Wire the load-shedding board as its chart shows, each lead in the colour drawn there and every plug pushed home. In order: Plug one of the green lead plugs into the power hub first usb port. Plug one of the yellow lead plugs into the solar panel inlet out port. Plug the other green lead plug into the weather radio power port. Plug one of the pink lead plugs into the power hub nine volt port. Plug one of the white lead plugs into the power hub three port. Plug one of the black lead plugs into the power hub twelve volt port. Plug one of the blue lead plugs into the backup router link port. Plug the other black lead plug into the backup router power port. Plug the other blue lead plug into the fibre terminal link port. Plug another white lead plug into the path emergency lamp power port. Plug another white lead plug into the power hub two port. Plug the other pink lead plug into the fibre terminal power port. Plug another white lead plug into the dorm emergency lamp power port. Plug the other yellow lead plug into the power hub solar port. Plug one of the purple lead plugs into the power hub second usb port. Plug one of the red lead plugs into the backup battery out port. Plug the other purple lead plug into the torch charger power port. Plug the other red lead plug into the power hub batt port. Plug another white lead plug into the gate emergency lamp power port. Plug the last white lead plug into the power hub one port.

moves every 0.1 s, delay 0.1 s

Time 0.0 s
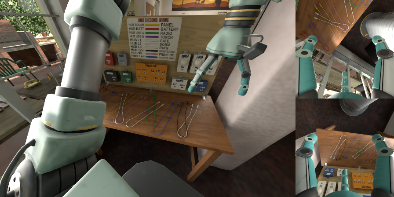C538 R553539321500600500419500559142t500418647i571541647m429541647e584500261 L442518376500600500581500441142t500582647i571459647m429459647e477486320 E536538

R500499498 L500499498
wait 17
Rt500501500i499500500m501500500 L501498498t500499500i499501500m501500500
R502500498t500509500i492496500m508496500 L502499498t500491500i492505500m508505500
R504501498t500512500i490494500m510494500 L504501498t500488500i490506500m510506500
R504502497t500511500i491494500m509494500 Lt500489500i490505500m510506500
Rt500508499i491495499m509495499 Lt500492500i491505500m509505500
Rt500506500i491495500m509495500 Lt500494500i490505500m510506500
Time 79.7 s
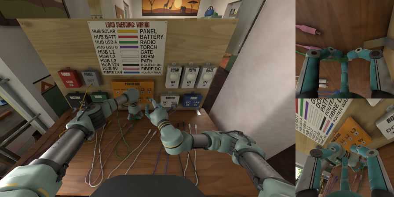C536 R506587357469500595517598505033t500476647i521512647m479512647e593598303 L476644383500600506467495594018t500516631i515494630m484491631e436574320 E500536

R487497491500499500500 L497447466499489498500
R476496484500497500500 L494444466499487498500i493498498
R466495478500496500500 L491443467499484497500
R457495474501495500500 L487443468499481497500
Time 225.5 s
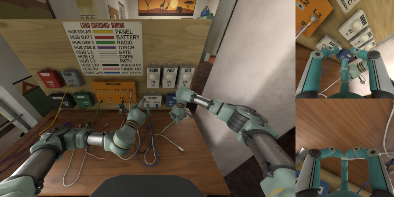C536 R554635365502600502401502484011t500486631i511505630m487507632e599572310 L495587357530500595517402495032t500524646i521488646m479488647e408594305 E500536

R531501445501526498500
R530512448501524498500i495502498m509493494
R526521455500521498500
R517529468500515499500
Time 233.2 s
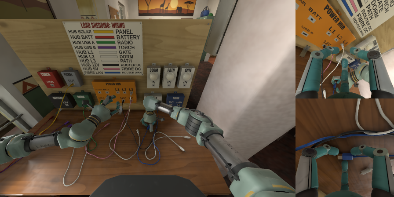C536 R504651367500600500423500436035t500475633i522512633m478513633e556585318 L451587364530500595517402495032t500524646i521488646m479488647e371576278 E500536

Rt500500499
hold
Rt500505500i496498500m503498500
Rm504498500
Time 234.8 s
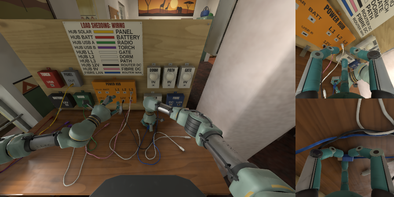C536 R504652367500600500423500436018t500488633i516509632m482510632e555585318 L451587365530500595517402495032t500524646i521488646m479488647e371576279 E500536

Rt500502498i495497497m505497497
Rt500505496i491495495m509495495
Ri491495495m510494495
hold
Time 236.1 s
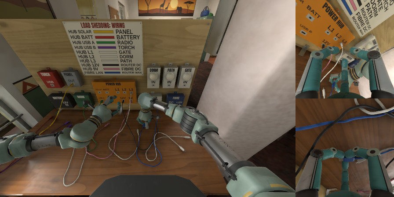C536 R494643366500600500423500436011t500491631i510503629m483511632e546579319 L455587363531500595516401494032t500524646i521488646m479488647e374577282 E500536

R505441486 L554496482500503500500
R522440486500502501500 L560495480500503501500
R536445488 L562496478500503500500e546523537
R547451490499502501500 L561496478500503500500e550523536
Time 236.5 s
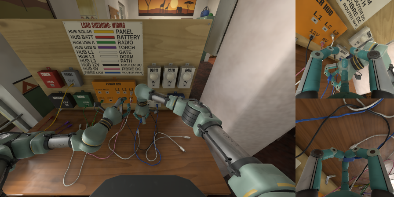C536 R495624362499600501422500438011t500491631i510503629m483511632e556568322 L473586357534500594516401494032t500524646i521488646m479488647e386585294 E500536

R554459492 L560496478500503500500e554523533
R558463493499502500500 L560496479500503500500e558524530
R560466494499502500500 L561495479501503500500e562524526
R561467494 L561496479501503500500e564524521
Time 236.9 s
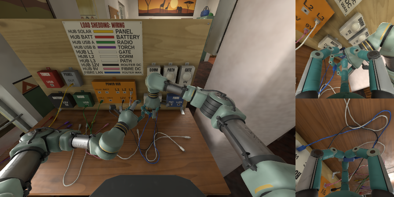C536 R512610360498600500420499440011t500491631i510503629m483511632e574559321 L493585350538500593516401494032t500524646i521488646m479488647e405593304 E500536

R558469494499501501500 L561497479501503500500e565522517
R553471495499501501500 L560499480500503500500
R542477495 L555505483
R531482496499501500500 L547512488500502500500
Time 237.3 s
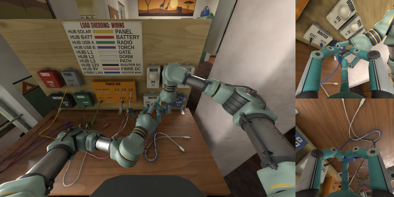C536 R531600359497600500419498441011t500491631i510503629m483511632e590553316 L514585344541499591515401492032t500524646i521488646m479488647e427601309 E500536

R518489497 L535517493
L522516497
L511511498
L504505499
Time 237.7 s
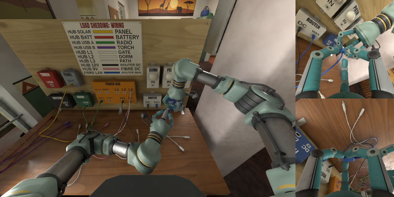C536 R538597358497600499419497441011t500491631i510503629m483511632e593551314 L525590342542499591515401492032t500524646i521488646m479488647e435604308 E500536

hold
hold
hold
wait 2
R498498499 L498499499
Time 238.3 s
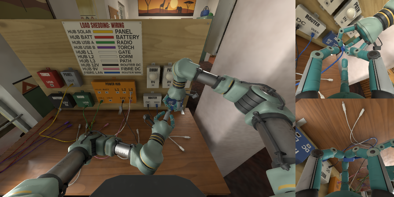C536 R538597358497600499419497441011t500491631i510503629m483511632e593551314 L527591342542499591515401492032t500524646i521488646m479488647e437605308 E500536

R497498499 L497499499
R497498499
hold
R498499499
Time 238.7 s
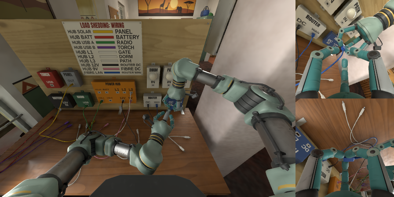C536 R537597358497600499419497441011t500491631i510503629m483511632e592551314 L526591342542499591515401492032t500524646i521488646m479488647e436605308 E500536

hold
R499499499
Lt500499500i499501500m501501500
L502502502500499500500t500496500i496502500m504503500
L507506506
L511509511501498500500t500496500i496502500m504502500
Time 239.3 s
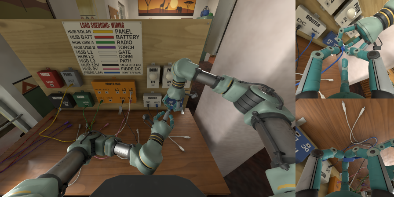C536 R537597358497600499419497441011t500491631i510503629m483511632e592551315 L527592342541499591515401492028t500522646i519489646m481489647e437605308 E500536

L512509514501498500500t500501500i500501500m501500500
L511506515t500496498i494504497m507504497
L508502514t500499500i499501500m501500500
L505500510t500494498i492504497m508504496
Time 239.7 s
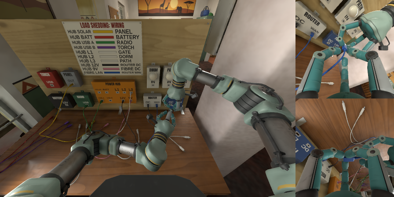C536 R537597358497600499419497441011t500491631i510503629m483511632e592551314 L531595347540499592516402492019t500519645i515491645m486492646e440604309 E500536

Lt500490496i488507494m513507493
Lt500502501i502499501m498499501
L499498499t500502501i501499501m498499501
Lt500506503i506496504m493496504
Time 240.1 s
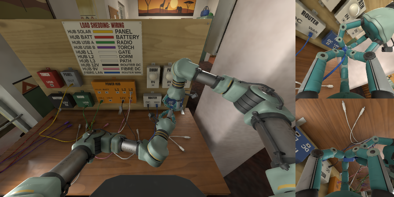C536 R537597358497600499419497441011t500491631i510503629m483511632e592551314 L532595350540499592516402492004t500512643i509495643m493496642e440604309 E500536

Lt500498501i500500502m500500502
Lt500498501i499501502
Lt500496501i497502501
Lt500496500i497502500m503502500
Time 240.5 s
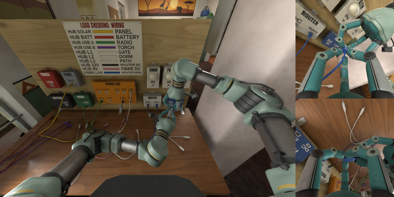C536 R537597358497600499419497441011t500491631i510503629m483511632e592551314 L532595350540499592516402492012t500515646i512493647m488493646e440603309 E500536

Lt500498499i496502498m503502499
Lt500492496i488507493m511506494
Lt500499500i498501499m501500500
L500499501t500495498i493504496m506503497
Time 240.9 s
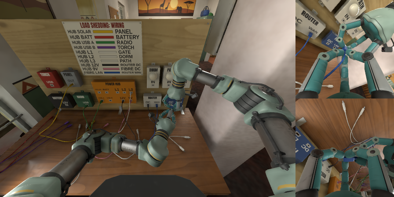C536 R537597358497600499419497441011t500491631i510503629m484511632e592551314 L532595350540499592516402492002t500510645i507496645m492496645e440603309 E500536

L501498503t500497499i495502498m504502498e500493504
L501498503t500496498i494504497m505503497
Lt500495498i493504496m506503497
L500499501i492505496m507504496
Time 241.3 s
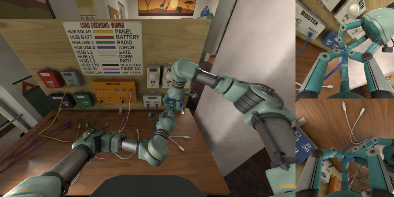C536 R537597358497600499419497441011t500490631i510503629m483510632e592551314 L532595350540499592515402492002t500510645i508496645m493496645e441602310 E500536

Lt500494497i491505495m508504495
Lt500493497i489506494m509505495
Lt500492496i488506493m510506494
Lt500491495i487507492m511506493
Lt500490495m513507492
Rt500504498i497501499m508495496 Li485508491
Rt500501499i499500500m503498499 Lt500489494i485509490m514508491
Rt500499500i501500500m499500500 Lt500488494i484509489m515509490
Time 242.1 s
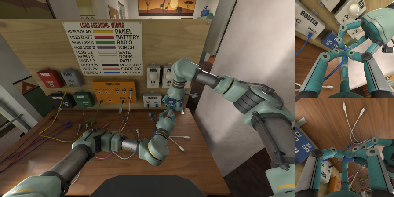C536 R537597358497600499419497441011t500490631i510502629m483510632e592551314 L532595350540499592515402492001t500509645i507496645m493496645e441602310 E500536

Rt500498500i502501500m498501500 Lt500487493i483510488m516509489
Rt500497499i503502500m498502499 Li482510488m517509489
Rt500496499i504503500m497503499 Lt500490494i485508490m514508491
Rt500489501i507506502m494504500 Lt500494497i490506495m509505495
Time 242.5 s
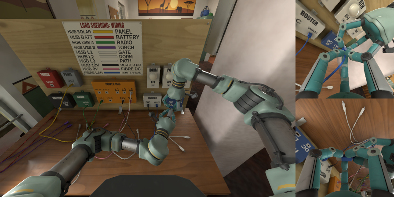C536 R537597358497600499419497441017t500487631i512503629m480511632e592551314 L532595351540499592516402492001t500509645i507496645m493496645e441602310 E500536

Ri506506503m496502501 Lt500498499i495503498m504502498
Rt500494501i505506503m499500501
Rm503498500
Ri502502501m504498500 Lt500496498
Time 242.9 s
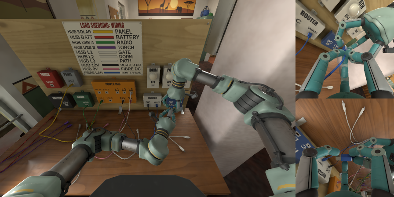C536 R537597358497600499419497441031t500477632i519510632m477513633e592551314 L532595351540499592516402492002t500510645i507496646m492496645e441602310 E500536

hold
hold
hold
R503493503
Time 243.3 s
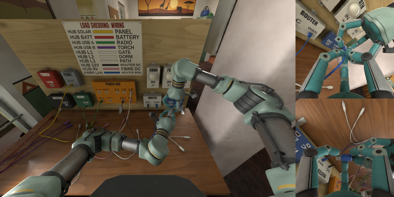C536 R537597358497600499419497441030t500477632i520511632m480512633e592551314 L532595351540499592516402492002t500510645i507496646m492496645e441602310 E500536

R507486507
R509472509500499500500
R508458508500497499500
R501445508501490499500
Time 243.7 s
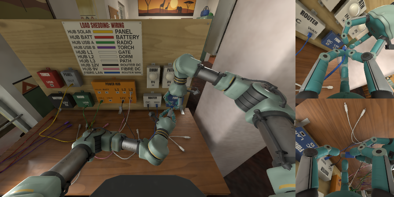C536 R540592361497600499419497441030t500477632i520511632m480512633e592548314 L532595351540499592516402492002t500510645i507496646m492496645e441602310 E500536

R494438510501482499500
R488437511501476498500
R484442512501473498500
R485452509501476498500
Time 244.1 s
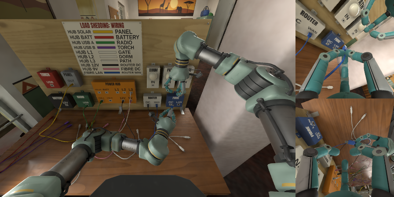C536 R538571365499600499434499425030t500477632i520511632m480512633e585535315 L532595351540499592516402492002t500510645i507496646m492496645e441602310 E500536

R489464507501482499500e471475500
R494478503501490499500
hold
hold
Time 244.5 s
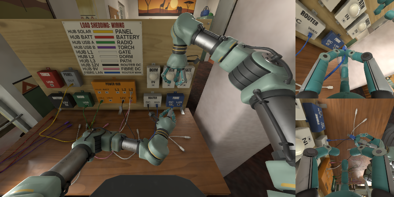C536 R535560367500600500450500413030t500477632i520511632m480512633e576525315 L532595351540499592516402492002t500510645i507496646m492496645e441602310 E500536

hold
hold
hold
B500496500
B500485500
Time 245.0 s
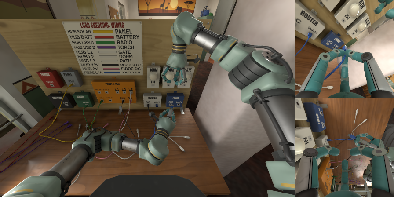C536 R535560367500600500450500413030t500477632i520511632m480512633e575525315 L532595351540499592515402492002t500510645i507496646m492496645e441602310 E500536

B500470499
B500457499
B500451499
B500452499
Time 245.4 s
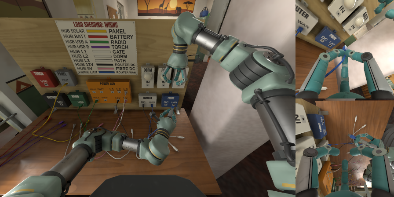C536 R536560367501600500450501413030t500477632i520511632m480512633e575525315 L534595351540499592515402492002t500510645i507496646m492496645e440602310 E500536

B500459499
B500471500
B500487500
hold
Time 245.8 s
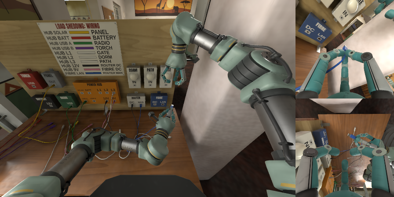C536 R533560367500600500450500413030t500477632i520511632m480512633e571525315 L530595351540499592516402492002t500510645i507496646m492496645e437602310 E500536

hold
hold
hold
hold
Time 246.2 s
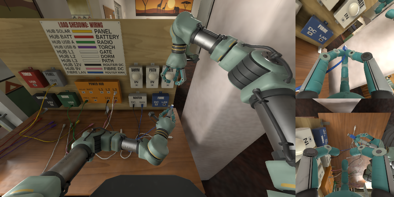C536 R535560367501600500450501413030t500477632i520511632m480512633e577525315 L533595351540499592515402492002t500510645i507496646m492496645e442602310 E500536

hold
hold
hold
L498506505500497500500
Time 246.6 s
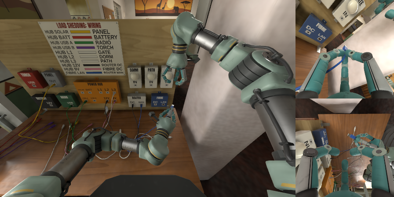C536 R535560367500600500450500413030t500477632i520511632m480512633e575525315 L532595351540499592516402492002t500510645i507496646m492496645e441602310 E500536

L500514512500493500500
L501526521501488499500
L502533528501485499500
L501541534501482499500
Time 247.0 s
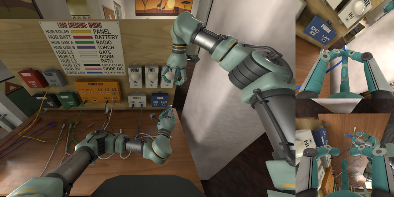C536 R535560367500600500450500413030t500477632i520511632m480512633e575525315 L532603357529498596516402493002t500510645i507496646m492496645e446607308 E500536

L501544537501481499500
L501544538501481499500
L501541537501482499500
L500535537501485499500
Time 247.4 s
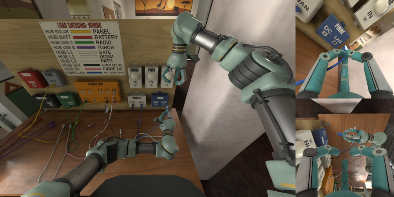C536 R535560367500600500450500413030t500477632i520511632m480512633e575525315 L532618371507496600516401495002t500510645i507496646m492496645e459612302 E500536

L500529536500489500500e538493496
L499520531e528488501
L498511525
L498504516
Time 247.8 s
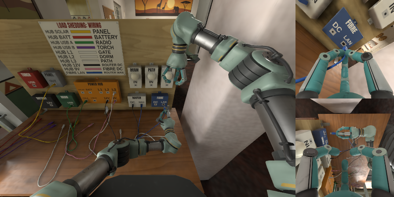C536 R535560367500600500450500413030t500477632i520511632m480512633e575525315 L532627382497496600517401496002t500510645i507496646m492496645e469610301 E500536

R499499498
hold
hold
hold
